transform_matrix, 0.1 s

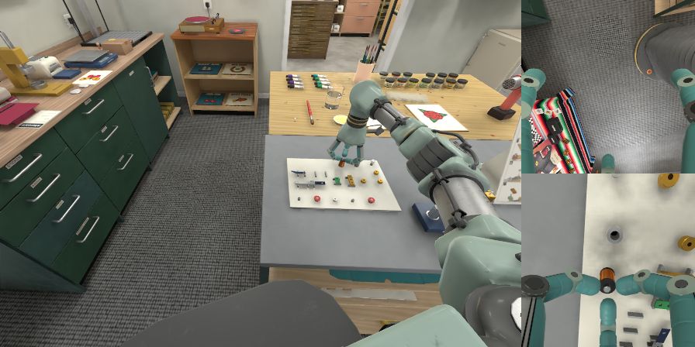R 576 -491 39, 0 0 -100, -74 67 0, 20, tips 0 -18 132, 15 9 133, -15 9 133. L 336 443 397, 0 0 -100, 0 -100 0, 142, tips 0 82 147, 71 -41 147, -71 -41 147. Base. Head -18 45. Camera 103 -25 566, 67 -22 -71, -31 -95 0
right matrix: -0.674 -0.739 0.002 0.576 -0.739 0.674 0.000 -0.491 -0.002 -0.001 -1.000 0.039; gripper: 0.020; thumb: 0.000 -0.018 0.132; index: 0.015 0.009 0.133; middle: -0.015 0.009 0.133
left matrix: 1.000 0.001 -0.002 0.336 0.001 -1.000 -0.001 0.443 -0.002 0.001 -1.000 0.397; gripper: 0.142; thumb: 0.000 0.082 0.147; index: 0.071 -0.041 0.147; middle: -0.071 -0.041 0.147
base: 0.000 0.000 0.000
head: -0.316 0.786

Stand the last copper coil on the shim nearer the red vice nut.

right matrix: -0.673 -0.739 0.002 0.576 -0.739 0.673 0.000 -0.491 -0.001 -0.001 -1.000 0.034; gripper: 0.019; index: 0.015 0.008 0.133
left matrix: 1.000 0.001 -0.001 0.336 0.001 -1.000 -0.001 0.443 -0.001 0.001 -1.000 0.397
head: -0.314 0.786
